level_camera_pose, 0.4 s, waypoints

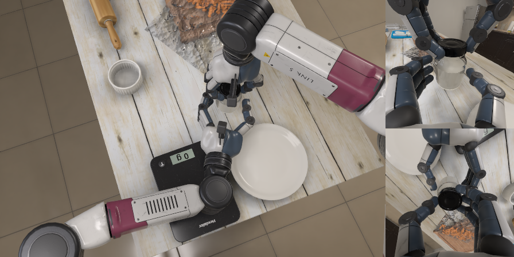R 82 669 321, 1 100 0, -100 0 7, 43, tips 0 -30 144, 23 20 146, 0 30 146, -23 20 146. L 80 725 310, 18 16 97, 98 0 -18, 67, tips 0 43 145, 23 -42 147, 0 -42 147, -23 -42 147. Camera 830, -1 95 32, 100 1 0
R520667330501600500400500507043t500500500i500500500m500500500r500500500 L520681327518516597598500482067t500500500i500500500m500500500r500500500

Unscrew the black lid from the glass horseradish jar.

R520667330500600500400500507028t500531487i500483494m500480495r500483494 L520681329518515597598500482068
